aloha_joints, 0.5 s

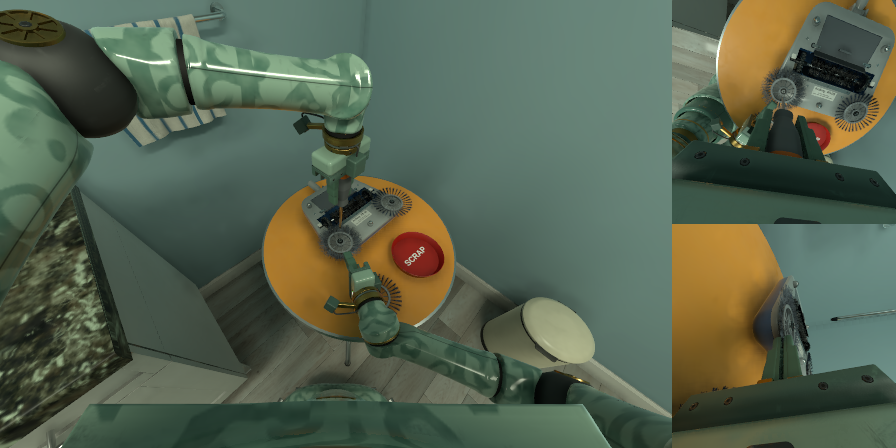R joints 20 25 -69 106 -40 -60 11, 452 -32 805, 93 28 -23, 23 5 97, 2. L joints 113 5 -108 78 135 -93 144, 507 -9 989, 1 2 -100, 73 -68 -1, 32. Torso joints 306. Base. Head 0 52. Camera 154 0 1335, 61 0 -79, 0 -100 0
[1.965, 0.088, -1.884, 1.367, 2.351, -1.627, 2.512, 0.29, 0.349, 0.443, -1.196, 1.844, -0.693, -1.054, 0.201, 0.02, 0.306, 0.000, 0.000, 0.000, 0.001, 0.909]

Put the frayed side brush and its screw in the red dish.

[1.965, 0.088, -1.884, 1.368, 2.352, -1.627, 2.512, 0.00, 0.351, 0.448, -1.187, 1.880, -0.657, -1.068, 0.166, 0.00, 0.306, 0.000, 0.000, 0.000, 0.000, 0.909]
